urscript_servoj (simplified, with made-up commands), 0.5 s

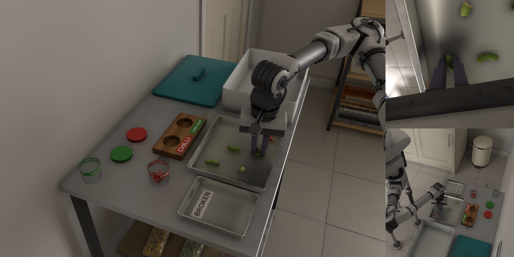R joints 53 101 -80 137 -75 89 -37, 549 92 16, 0 0 -100, 85 52 0, 14. Torso joints 504. Base. Camera 224 698 616, 54 -58 -62, -74 -68 -1
servoj([0.9308, 1.7683, -1.3996, 2.3872, -1.3144, 1.5469, -0.6511])
rq_move(223)
set_torso([0.504])
set_base([0.000, 0.000, 0.0000])

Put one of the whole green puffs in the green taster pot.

servoj([0.7675, 1.8348, -1.2806, 2.2059, -1.2315, 1.6356, -0.8929])
rq_move(225)
set_base([0.000, 0.000, -0.0001])
